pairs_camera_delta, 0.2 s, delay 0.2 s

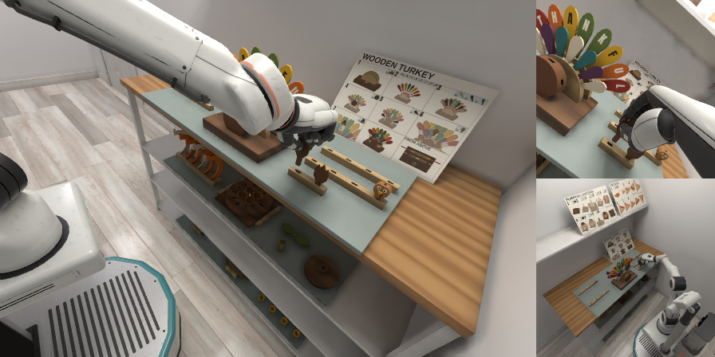R 75 -75 598, 12 55 83, 60 -71 38, 0, tips 24 73 168, 30 93 178, 6 93 179, -14 57 94, -30 56 85. Base. Camera 1297, 12 -75 -65

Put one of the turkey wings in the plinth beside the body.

position x=-19 y=-67 z=-22 rotation rx=-10.1 ry=-1.1 rz=-3.6 thumb thumb_x=+0 thumb_y=+10 thumb_z=-5 index index_x=+0 index_y=-9 index_z=-2 middle middle_x=+0 middle_y=-4 middle_z=-1 ring ring_x=+0 ring_y=+0 ring_z=+0 little little_x=+0 little_y=+0 little_z=+0 | base forward=+0 left=+0 turn_left=+0.0
